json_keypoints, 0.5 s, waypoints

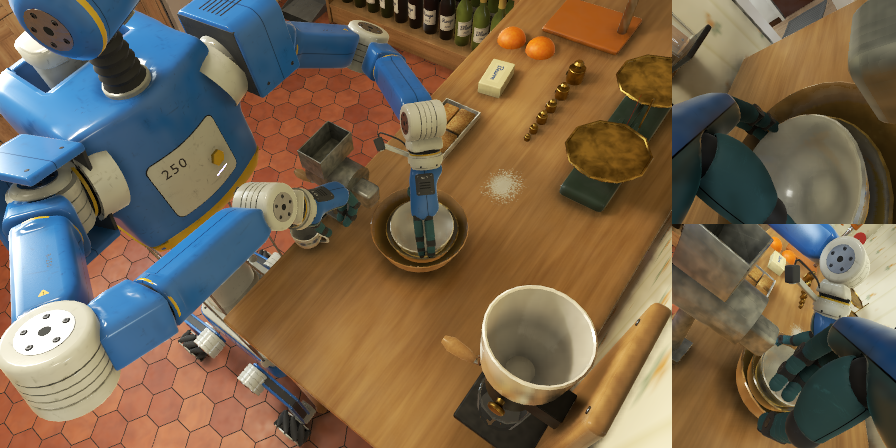R 371 85 205, 1 4 -100, 18 98 4, 22, tips 14 28 124, 21 65 125, 4 65 126. L 460 232 80, 1 -2 -100, -64 77 -2, 96, tips 15 22 118, 21 -112 121, 4 -114 120. Camera 774 -250 989, -43 36 -83, 78 61 -14
{"right": {"points": [369.6, 80.2, 324.9, 367.0, 64.5, 204.1, 374.7, 105.3, 205.8], "thumb": [13.6, 28.2, 124.3], "index": [20.6, 64.6, 125.4], "middle": [4.0, 65.0, 125.6]}, "left": {"points": [459.0, 234.4, 200.4, 423.0, 276.6, 79.2, 497.4, 187.6, 81.6], "thumb": [14.7, 21.9, 117.7], "index": [21.3, -111.9, 120.9], "middle": [4.1, -114.5, 120.4]}}

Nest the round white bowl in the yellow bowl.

{"right": {"points": [369.5, 80.0, 325.0, 367.0, 64.7, 204.2, 374.5, 104.8, 205.9], "thumb": [13.4, 28.4, 124.3], "index": [20.6, 64.5, 125.4], "middle": [4.0, 64.9, 125.1]}, "left": {"points": [458.2, 233.9, 196.8, 422.2, 276.2, 75.6, 496.6, 187.2, 78.0], "thumb": [15.7, 6.0, 122.7], "index": [20.8, -96.3, 125.6], "middle": [4.1, -108.7, 121.9]}}
